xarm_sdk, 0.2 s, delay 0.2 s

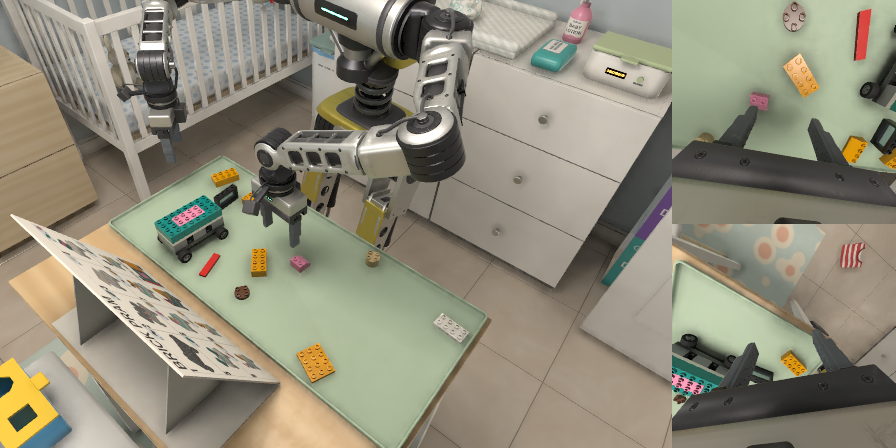R 400 -245 113, 0 0 -100, -64 -77 0, 76. L 379 126 91, 0 0 -100, 4 -100 0, 72. Base. Camera 789 657 787, -52 -48 -71, -71 71 4
right.set_servo_cartesian([400.2, -244.7, 113.1, 179.9, -0.1, -39.8])
right.set_gripper_position(584)
left.set_servo_cartesian([378.6, 126.4, 90.7, 179.8, 0.0, 2.2])
left.set_gripper_position(553)
base.move(0.0, 0.0, 0.0)

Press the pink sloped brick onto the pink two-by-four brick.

left.set_servo_cartesian([363.3, 169.3, 57.0, 180.0, 0.1, 2.1])
base.move(-0.1, 0.1, 0.0)
